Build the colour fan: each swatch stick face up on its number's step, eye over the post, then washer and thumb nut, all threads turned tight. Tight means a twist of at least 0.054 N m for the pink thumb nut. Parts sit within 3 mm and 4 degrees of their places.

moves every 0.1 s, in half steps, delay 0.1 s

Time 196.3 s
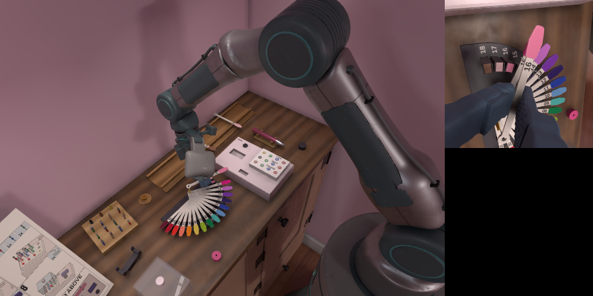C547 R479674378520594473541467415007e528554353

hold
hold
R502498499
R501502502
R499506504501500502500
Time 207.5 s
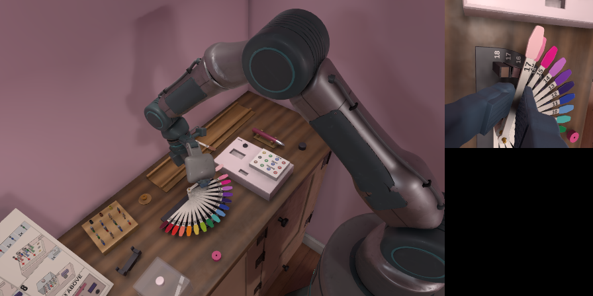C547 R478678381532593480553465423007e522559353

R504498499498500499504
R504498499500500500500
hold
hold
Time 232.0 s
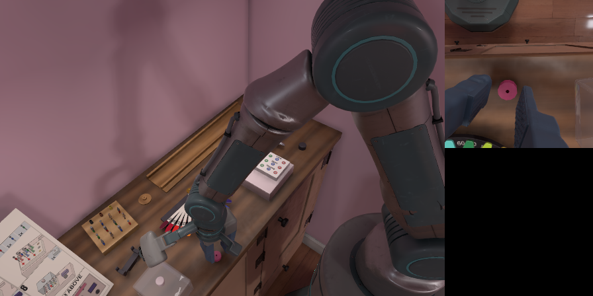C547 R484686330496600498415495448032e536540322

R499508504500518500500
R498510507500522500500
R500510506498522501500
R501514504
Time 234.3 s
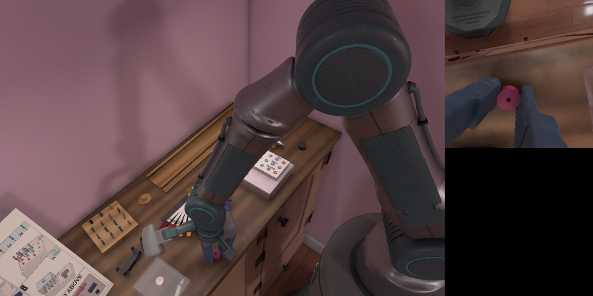C547 R483688331495600498408495461022e534541324

R493406537502462499500
R487420553501446498500
R482440565501436498500
R476466574501424498500
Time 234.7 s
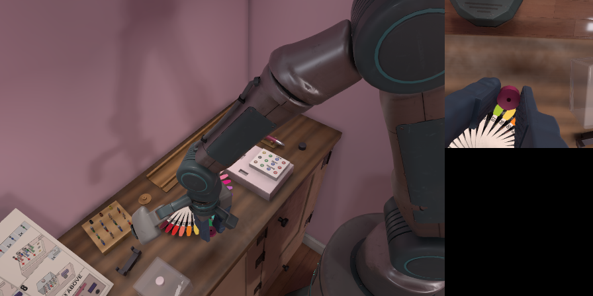C547 R482670339496600497421495439022e546535324

R471486580501418498500
R467496581502416499500
R464498578502416499500
R465498571500420500500
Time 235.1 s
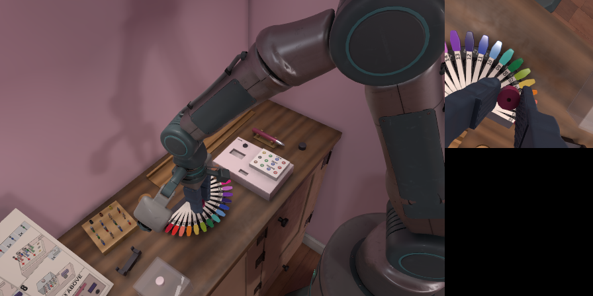C547 R475666355499600496467496406022e542538331

R467498562500428500500
R472502551500442500500
R477508539501456502500
R486520524501470502500
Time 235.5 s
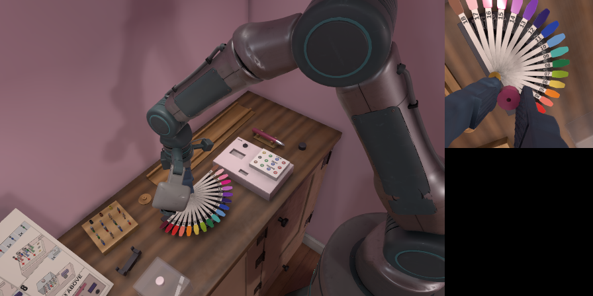C547 R468666368502600495518495402022e535543338

R493528512501484502500
R497526505502494499500
R501518502
R502508499
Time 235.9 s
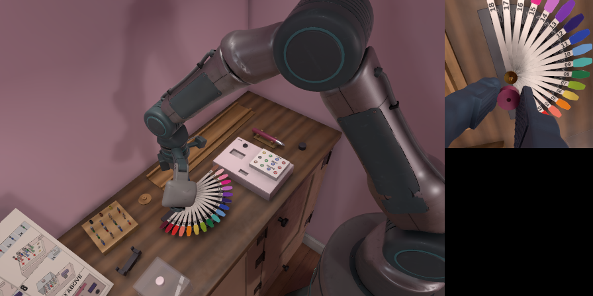C547 R465671371502600495532495406022e531547341

hold
hold
hold
R504498501
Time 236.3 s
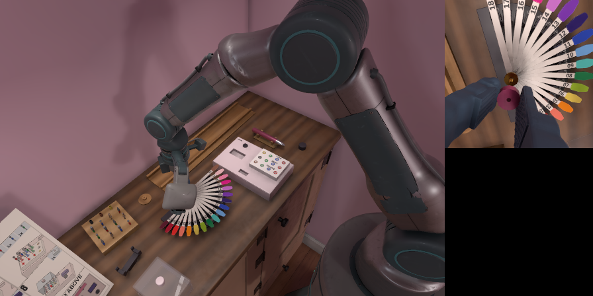C547 R465672371502600495532495405022e530547341

R509498504
R514500505
R514500505
R514500505
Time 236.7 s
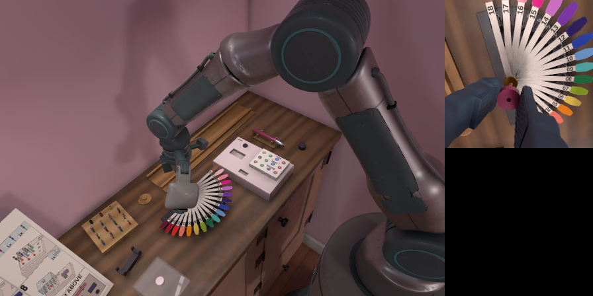C547 R467673372502600495532495405022e531547341

R511502503
R507504502
R504504501
R502504499
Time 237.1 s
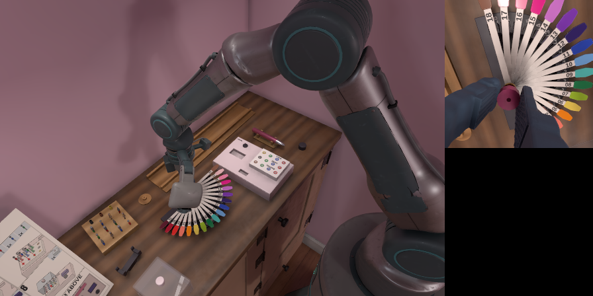C547 R468674373502600495532495405022e531547342

R502506499
R502506499
R502504499
hold
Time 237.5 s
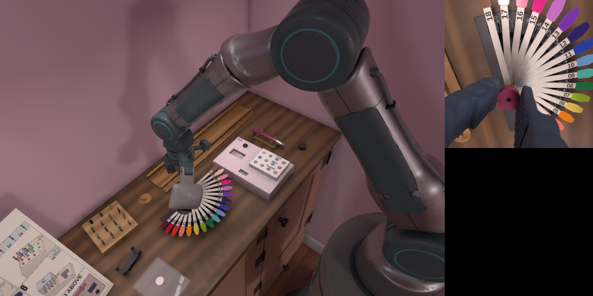C547 R468675373502600495532495405022e530547342

R504504499498500501500
hold
R504498501
hold
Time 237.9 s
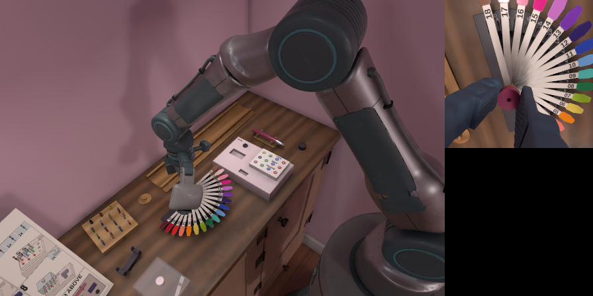C547 R468676373502600495532494406022e530548343

hold
R504498499500510500500
R502498499500522500500
R500498500500542500500
R498498499500562500500
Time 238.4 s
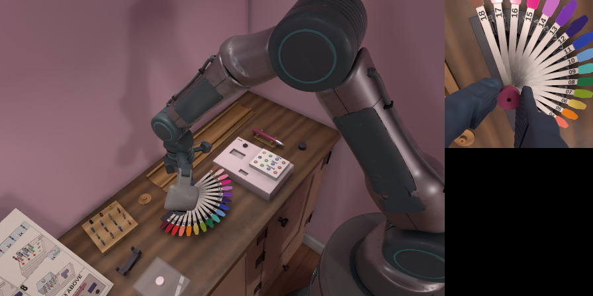C547 R467676373501600495523494403022e530548343

R496498499501582502500
R494498502501596502500
R495496503498604501500
R495496505498606501500
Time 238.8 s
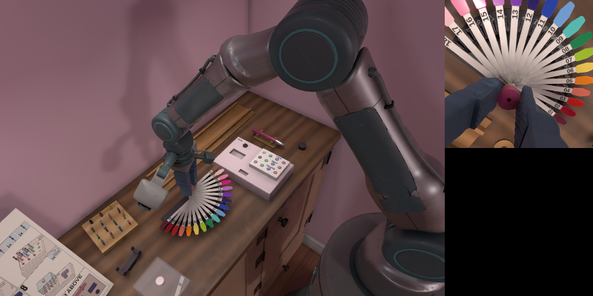C547 R466676373498600495463495407022e530548342

R495498505501606502500
R498498507501606502500
R498496509501606502500
R500496508501606502500
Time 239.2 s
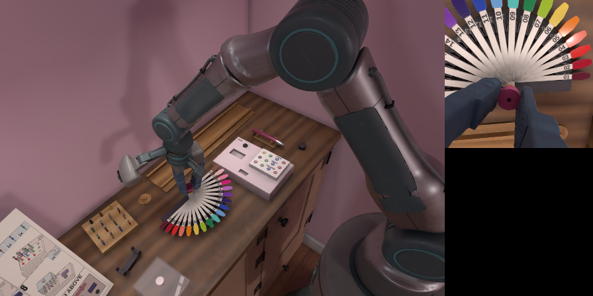C547 R464676374496600498409495458022e530548342

R502496508501604502500
R504496509499604502500
R504496509501606502500
R506498509500606500500
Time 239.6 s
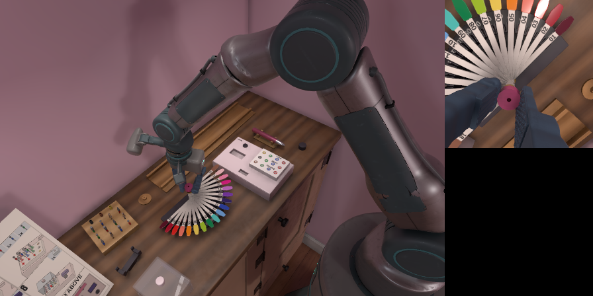C547 R464676377495600501405495532022e530547342

R508498506500604500500
R510496506500604500500
R509498504500604500500
R511498503500602500500
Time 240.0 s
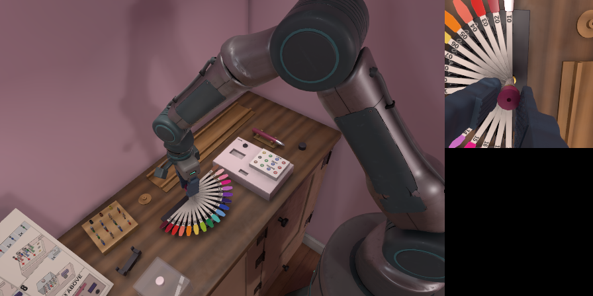C547 R466676378498600504453495588022e530548342

R511498501500590500500
R508498500500574500500
R506496498500552500500
R504496499500534500500
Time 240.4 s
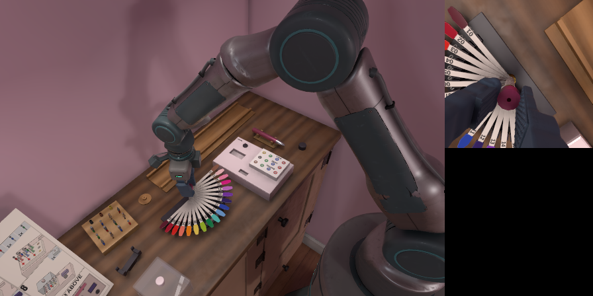C547 R468676378501600505512495599022e530548342

hold
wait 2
R500498500500500500510
R500498500500500500509
hold
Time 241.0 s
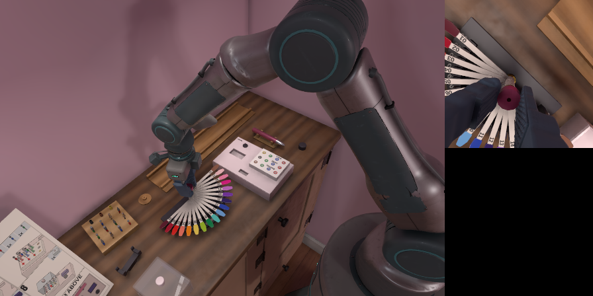C547 R468676378502600505522495597022e530548342

hold
hold
hold
R502498501496494501500
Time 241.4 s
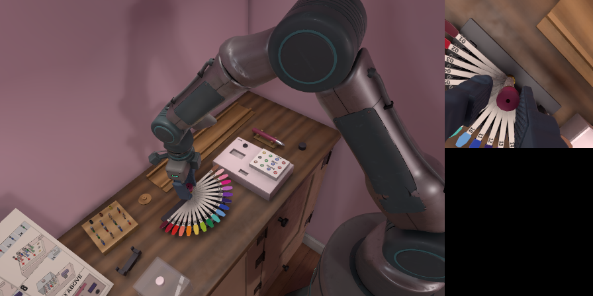C547 R468676379502600505522495597031e530548342

R503500503490486503500
R501500504490468503500
R497500503496446501500
R494498500500424500500
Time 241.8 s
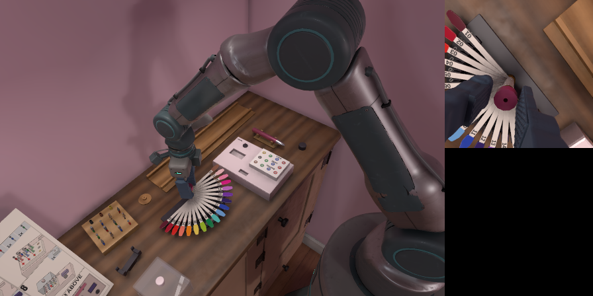C547 R467676379500600500506500600031e530549344

R491498496500406500500
R490496494500396500500
R490498492500394500500
R493498489501394502500
